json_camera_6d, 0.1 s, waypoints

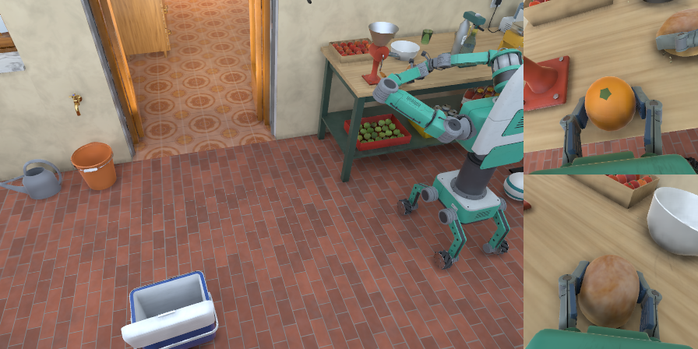R 965 -678 2409, -56 -1 83, 74 -47 49, 66. L 848 -584 2297, -16 -3 99, 98 -16 15, 64. Base. Camera 1969, -1 -73 -68
{"right": {"position": [0.965, -0.678, 2.409], "rotation": [-0.382, -0.883, -0.271, 0.735, -0.468, 0.490], "gripper": 0.066}, "left": {"position": [0.848, -0.584, 2.297], "rotation": [-0.152, -0.987, -0.058, 0.975, -0.160, 0.155], "gripper": 0.064}, "base": [0.000, 0.000, 0.000]}

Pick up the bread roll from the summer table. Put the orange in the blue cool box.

{"right": {"position": [0.987, -0.698, 2.358], "rotation": [-0.378, -0.884, -0.275, 0.736, -0.467, 0.490], "gripper": 0.065}, "left": {"position": [0.848, -0.603, 2.279], "rotation": [-0.146, -0.987, -0.063, 0.977, -0.154, 0.147], "gripper": 0.054}, "base": [0.000, 0.000, 0.000]}
